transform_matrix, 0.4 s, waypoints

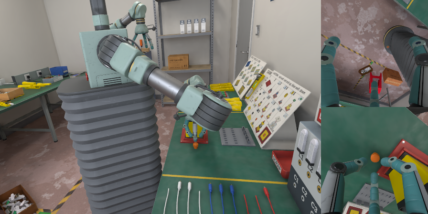R 341 -208 67, 0 0 -100, 51 86 0, 32, tips 0 -24 147, 21 12 147, -21 12 147. L 304 450 432, 0 0 -100, 50 -87 0, 142, tips 0 82 147, 71 -41 147, -71 -41 147. Base. Camera -35 -911 532, 28 89 -37, 94 -33 -8
right matrix: -0.862 0.506 0.000 0.341 0.506 0.862 -0.003 -0.208 -0.001 -0.003 -1.000 0.067; gripper: 0.032; thumb: 0.000 -0.024 0.147; index: 0.021 0.012 0.147; middle: -0.021 0.012 0.147
left matrix: 0.866 0.501 0.002 0.304 0.501 -0.866 0.000 0.450 0.002 0.001 -1.000 0.432; gripper: 0.142; thumb: 0.000 0.082 0.147; index: 0.071 -0.041 0.147; middle: -0.071 -0.041 0.147
base: 0.000 0.000 0.000

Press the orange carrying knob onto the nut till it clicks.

right matrix: -0.862 0.506 0.005 0.342 0.506 0.862 0.002 -0.207 -0.003 0.004 -1.000 0.020; gripper: 0.033; middle: -0.021 0.013 0.147
left matrix: 0.866 0.501 0.003 0.304 0.501 -0.866 0.001 0.450 0.003 0.001 -1.000 0.432
